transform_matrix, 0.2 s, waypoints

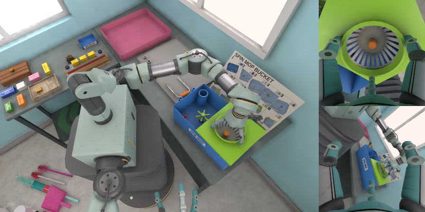R 263 -251 291, -1 100 -7, 93 4 38, 142, tips 0 -82 147, 71 41 147, -71 41 147. L 545 20 176, 0 0 -100, 34 -94 0, 142, tips 0 82 146, 67 -38 147, -69 -39 147. Base. Camera 248 -305 984, -3 51 -86, 100 -6 -8
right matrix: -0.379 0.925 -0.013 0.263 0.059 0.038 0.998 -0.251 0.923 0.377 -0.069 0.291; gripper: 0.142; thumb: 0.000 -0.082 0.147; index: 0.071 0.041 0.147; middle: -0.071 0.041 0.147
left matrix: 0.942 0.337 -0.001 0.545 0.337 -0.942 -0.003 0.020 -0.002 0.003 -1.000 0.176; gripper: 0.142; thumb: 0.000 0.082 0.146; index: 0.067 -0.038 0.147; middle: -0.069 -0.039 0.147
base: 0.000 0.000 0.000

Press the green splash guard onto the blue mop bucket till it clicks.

right matrix: -0.379 0.925 -0.013 0.263 0.060 0.039 0.997 -0.252 0.923 0.378 -0.070 0.291
left matrix: 0.942 0.337 -0.001 0.544 0.337 -0.942 -0.004 0.020 -0.003 0.004 -1.000 0.173; gripper: 0.128; thumb: 0.000 0.057 0.151; index: 0.035 -0.019 0.152; middle: -0.038 -0.019 0.153
